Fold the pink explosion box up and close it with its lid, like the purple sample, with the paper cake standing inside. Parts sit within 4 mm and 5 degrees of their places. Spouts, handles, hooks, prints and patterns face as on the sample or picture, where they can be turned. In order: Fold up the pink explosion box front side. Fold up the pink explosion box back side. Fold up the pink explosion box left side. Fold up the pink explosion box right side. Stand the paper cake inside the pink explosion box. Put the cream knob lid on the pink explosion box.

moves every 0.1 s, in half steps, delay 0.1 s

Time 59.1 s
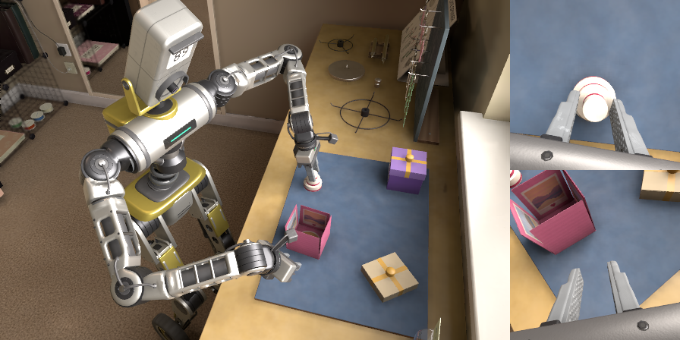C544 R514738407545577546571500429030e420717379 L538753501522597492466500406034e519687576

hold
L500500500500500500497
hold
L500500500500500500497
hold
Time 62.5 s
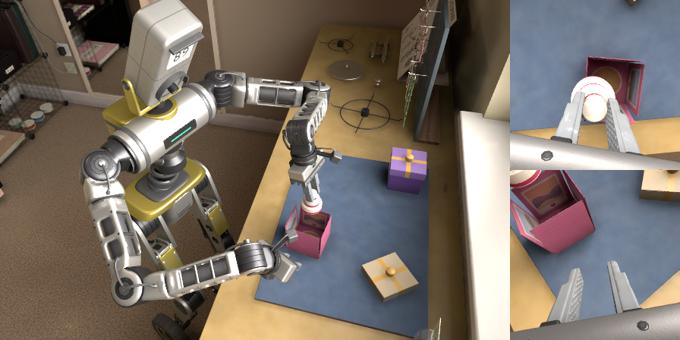C544 R514738407545577546571500429030e420717379 L530723449520597488445501417026e537690522

L497550477e497522493
L498570494
L500578500500500500500
L501582502
L501576502
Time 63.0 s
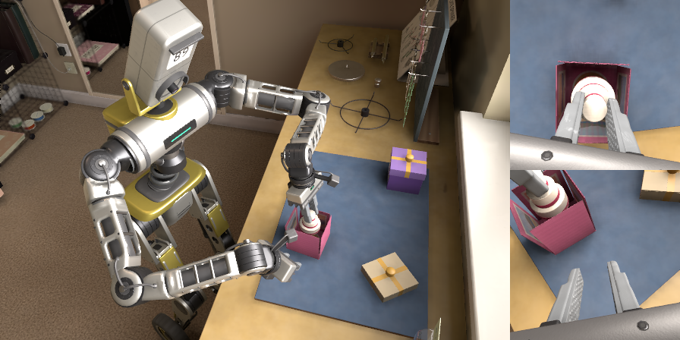C544 R514738407545577546571500429030e420717379 L529737442519597487443500418026e536696518

L500556500
L500534500
L500516500
hold
hold
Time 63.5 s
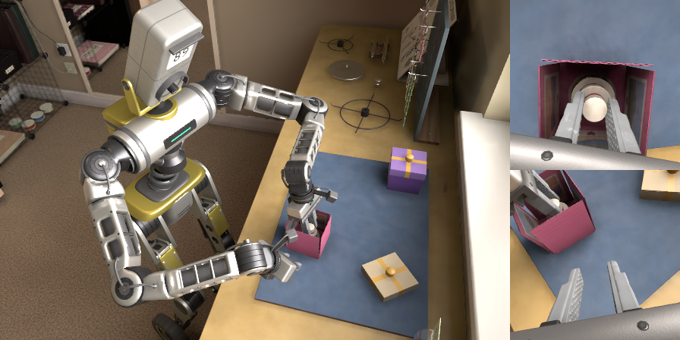C544 R514738407545577546571500429030e420717379 L529750442519597487443500418026e535702519

hold
L498502501
L497504500
L497508500
L497512500
L500510500
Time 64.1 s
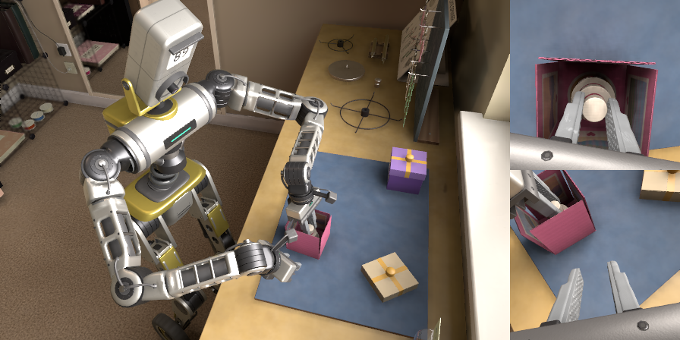C544 R514738407545577546571500429030e420717379 L529752442519597487443500418026e535702520

L500506500500500500508
hold
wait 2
L500498500
L500490500
L500476500
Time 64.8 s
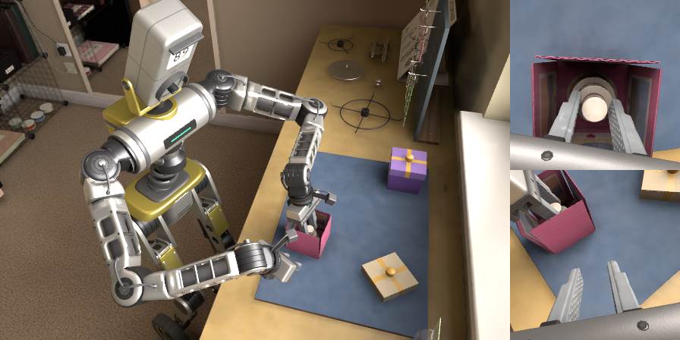C544 R514738407545577546571500429030e420717379 L529753442519597487443500418034e534703520

L500452500
L500434500
L500438500
L500456500
L500476500
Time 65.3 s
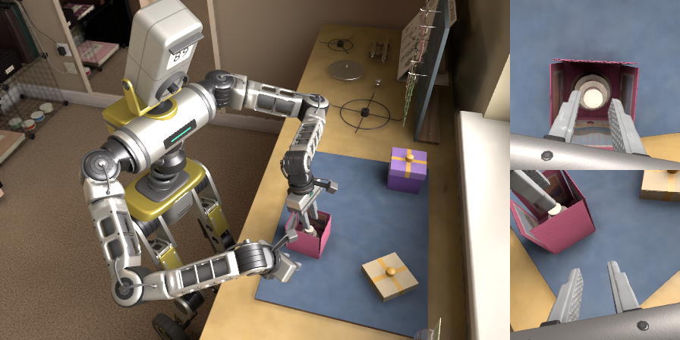C544 R514738407545577546571500429030e420717379 L529740442519597487443500418034e536698519

hold
hold
hold
L505494496
L515486490499502498500
L538482477496504495500
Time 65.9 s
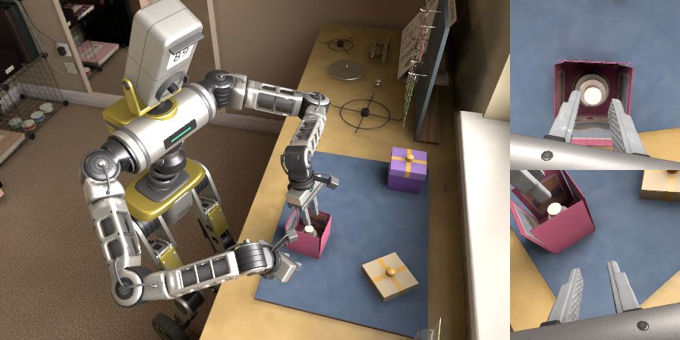C544 R514738407545577546571500429030e420717379 L529737442519597487443500418034e536696518

L558484464494504492500
L576490451491506489500
L586494444490508488500
L590496443490508488500
L592496442487508487500
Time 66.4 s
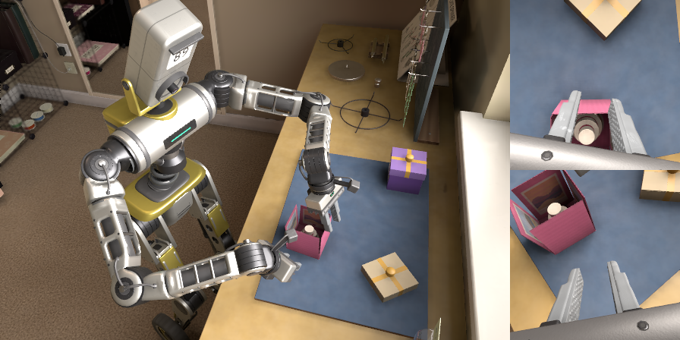C544 R514738407545577546571500429030e420717379 L545734432525595480439500421034e536694514

L592500442487508487500
L589502444489508486500
L584516448489506486500
L575534453489506486500
L564554459490508488500
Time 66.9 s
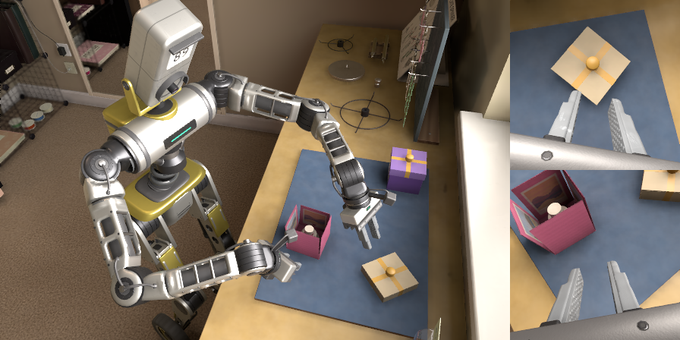C544 R514738407545577546571500429030e420717379 L569734417534589469433499425034e534693503

L554562465490508488500
L537550476492506491500
L523534484495502494500
L511516491
L503506497499500498500
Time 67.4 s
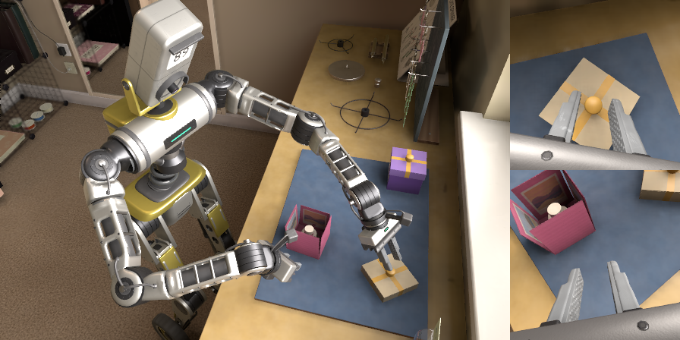C544 R514738407545577546571500429030e420717379 L582747409539583461430500429034e529698495

hold
hold
hold
hold
L498506501
L497512500
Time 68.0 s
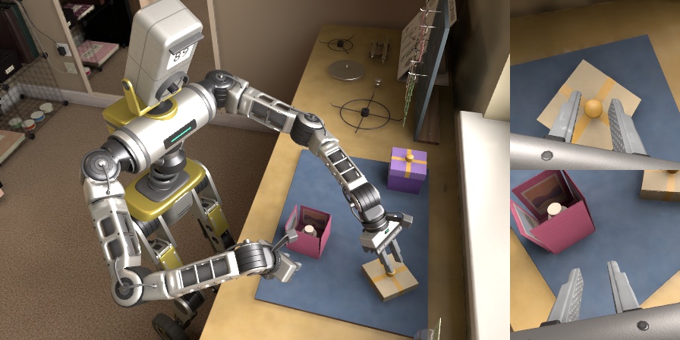C544 R514738407545577546571500429030e420717379 L582748408540583461430500429034e529698495

L497520500
L497526500
L497526500
L499524498
L500518500
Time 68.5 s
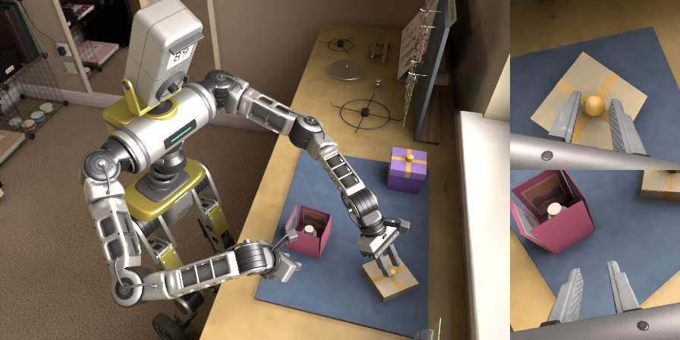C544 R514738407545577546571500429030e420717379 L581753408540583461430500429034e528701495

L500512500
hold
hold
L500500500500500500497
L500500500500500500497
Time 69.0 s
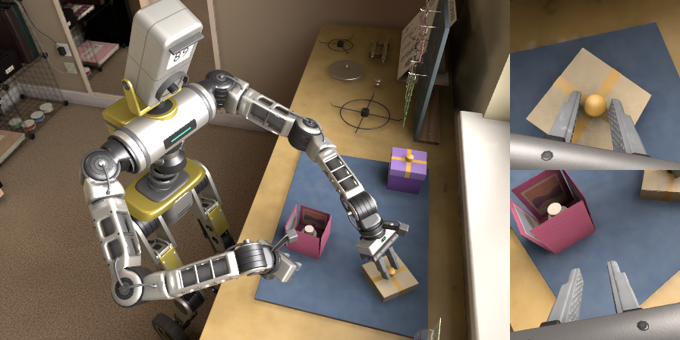C544 R514738407545577546571500429030e420717379 L581756408540583461430500429032e528702494

L500500500500500500497
hold
L500498500500500500497
hold
L500500500500500500497
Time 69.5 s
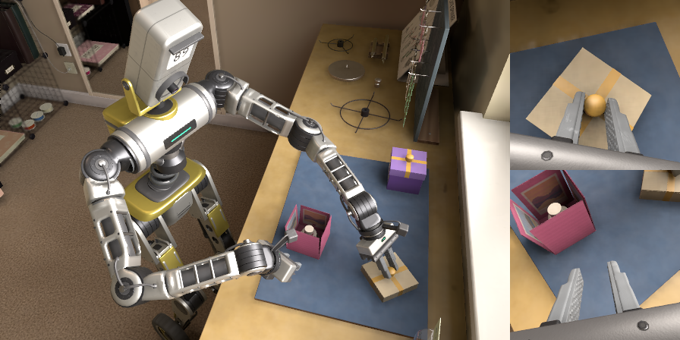C544 R514738407545577546571500429030e420717379 L581756408540583461430500429025e528702494

L500500500
L500498500500500500497
L500490500500500500497
L500478500500500500497
L500462500500500500497
L501452502500500500497
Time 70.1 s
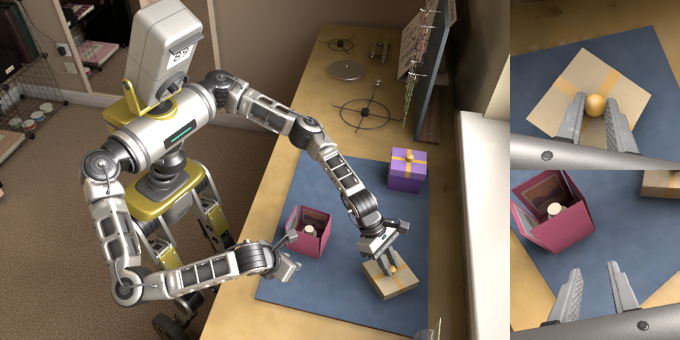C544 R514738407545577546571500429030e420717379 L581752408540583461430500429024e528701494

L500456500500500500497
L500472500500500500497
L500486500500500500497
L500496500500500500497
L500500500500500500497
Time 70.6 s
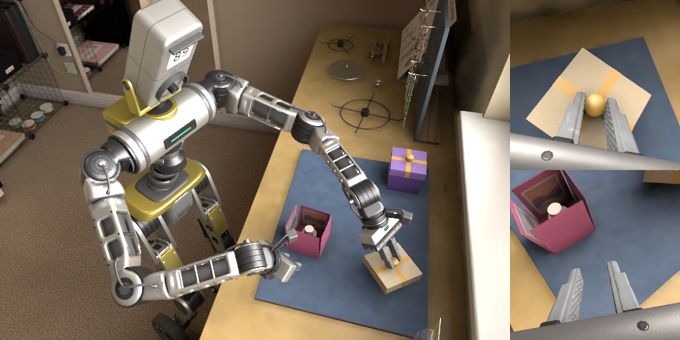C544 R514738407545577546571500429030e420717379 L581744408540583461430500429024e530697496

L500502500500500500497
L500500500500500500497
L500500500500500500497
L497494503500502500497
L493482503500506500497
L485462510499512498500
L474438516497520497500
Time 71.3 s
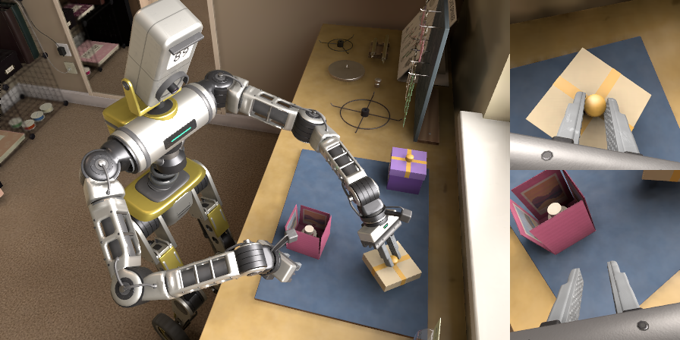C544 R514738407545577546571500429030e420717379 L580742409539583459427500431024e530697497

L463426524496526498500
L453426528495530497500
L442444536496532495500
L430468546497532497500
L420488554496530498500
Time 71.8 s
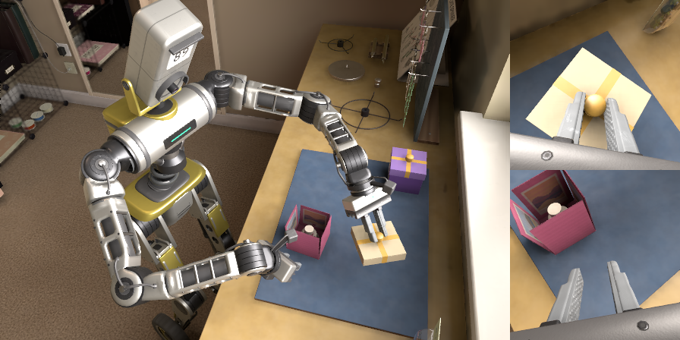C544 R514738407545576546571500429030e420717379 L568725417530580448412502452024e536693513

L416498558496530498500
L414500559496532498500
L411500559496532498500e494498582
L411500559497532497500
L412500560497532497500
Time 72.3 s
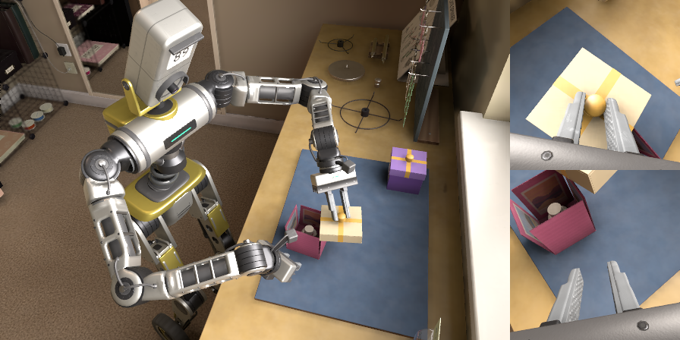C544 R514738407545576546571500429030e420717379 L545724432517577438403503478024e536694536

L417504556496530498500
L423508551496526498500
L442510539496520498500
L465512523499514498500
L483510511500508500497
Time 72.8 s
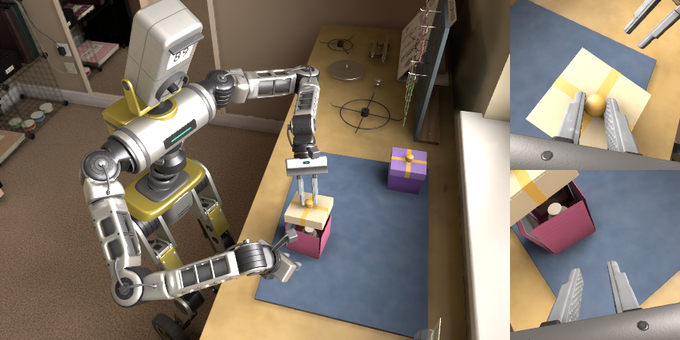C544 R514738408545576546571500429030e420717379 L526725445504574433400506500024e532693553

L493506503501502502497
L498502501501500502497
L500500500500500500497
hold
hold
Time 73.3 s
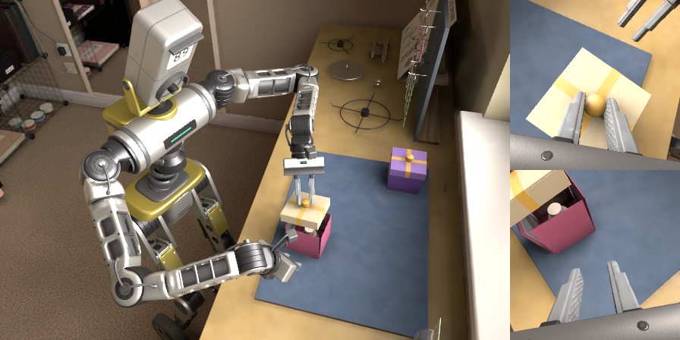C544 R514738407545577546571500429030e420717379 L525726446503574433400506503024e531694554

hold
L502504499
L502510499
L500518500500500500497
L499522498500500500497
L500520497500500500497
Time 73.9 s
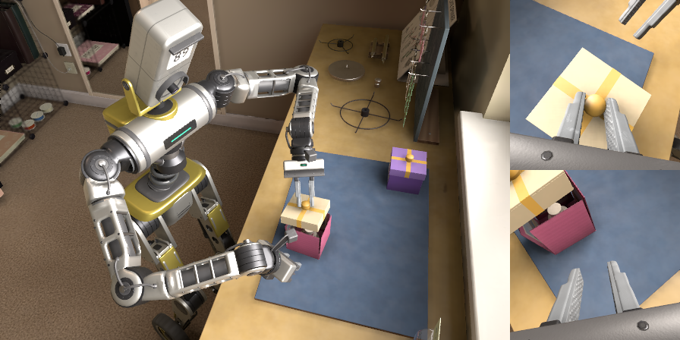C544 R514738407545577546571500429030e420717379 L525729446503574433400506503024e531694554

L502514496500500500497
L507506492
L510500490
L511498488
L510500487
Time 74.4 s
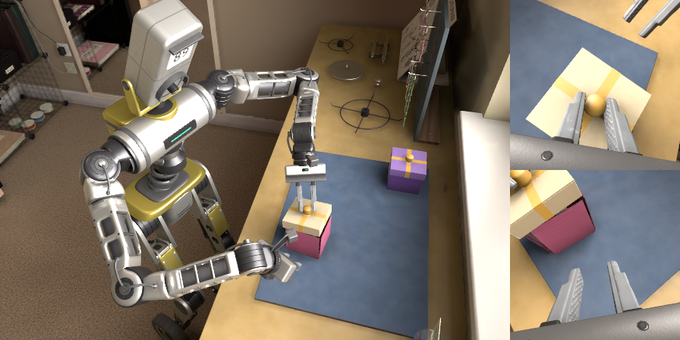C544 R514738407545577546571500429030e420717379 L527731444503574433400506503024e531696553

L508504488505500503500
L507506492511500504497
L502510493515500506497
L499514496518500506497e511494468
L500516497514500504500e508494478
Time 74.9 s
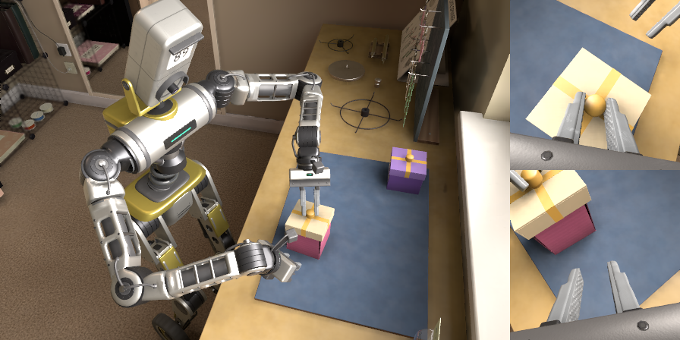C544 R514738407545577546571500429030e420717379 L528733442500580440400502503024e533696547

L498518501507500502500
L498518501503500500497
L498516501
L498512501
L501508502
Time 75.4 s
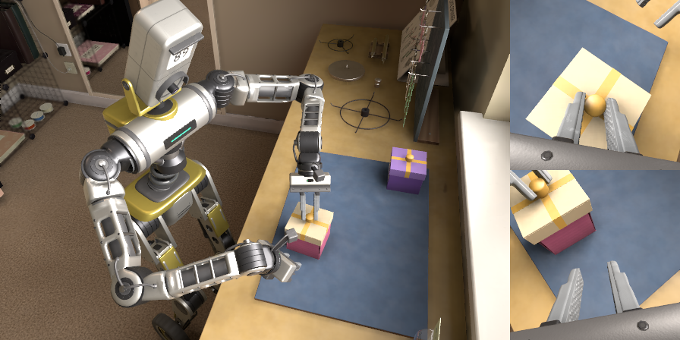C544 R514738407545577546571500429030e420717379 L528738442499583444400500503024e534697544

L500504500
L500502500500500500497
hold
hold
L500504500500500500515
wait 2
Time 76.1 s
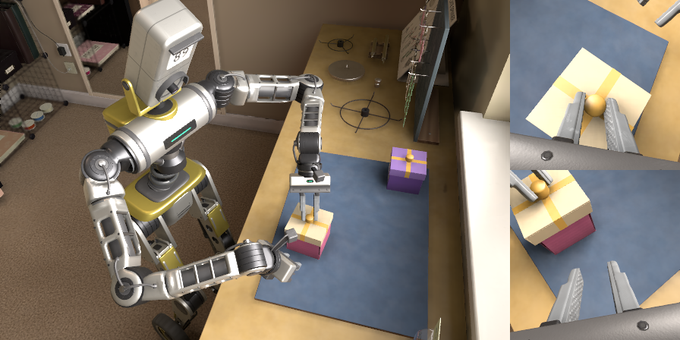C544 R514738407545577546571500429030e420717379 L528738442499583444400500503025e534697544

hold
L500494500
L500486500
L498474501
L495458507
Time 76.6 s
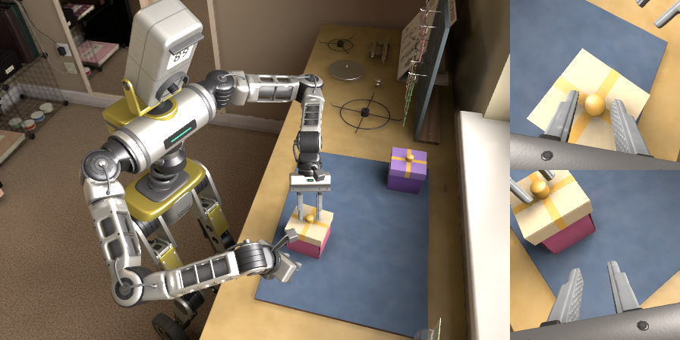C544 R514738407545577546571500429030e420717379 L528736442498583444400500503039e534697544

L487446518
L474440531
L465442543
L460444550
L464454544
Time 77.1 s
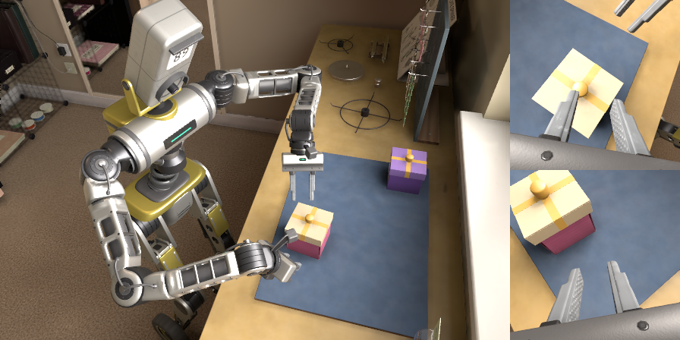C544 R514738407545576546571500429030e420717379 L522722450499583444400500503039e534691549

L474468531
L485484517
L495494507
hold
hold
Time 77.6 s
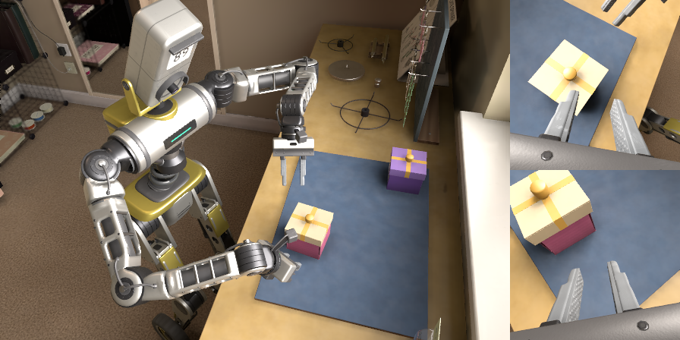C544 R514738407545577546571500429030e420717379 L517716456499583444400500503039e532687555

hold
hold
hold
hold
hold
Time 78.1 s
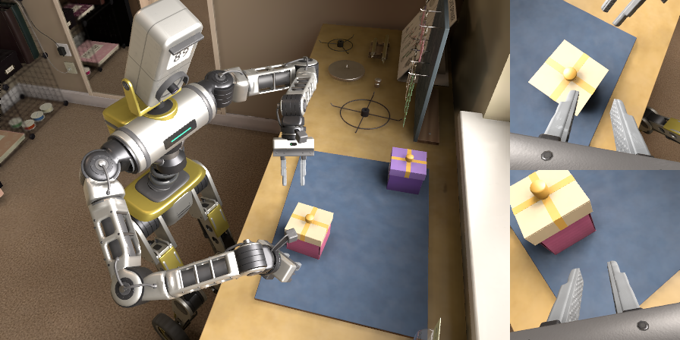C544 R514738407545577546571500429030e420717379 L517716456499583444400500503039e532687555

hold
hold
hold
hold
hold
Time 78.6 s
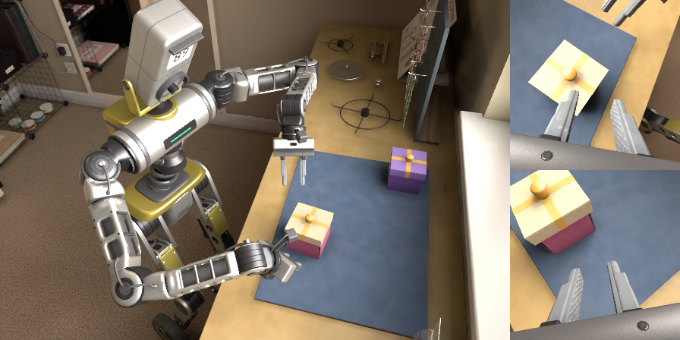C544 R514738407545577546571500429030e420717379 L517716456499583444400500503039e532687555

done
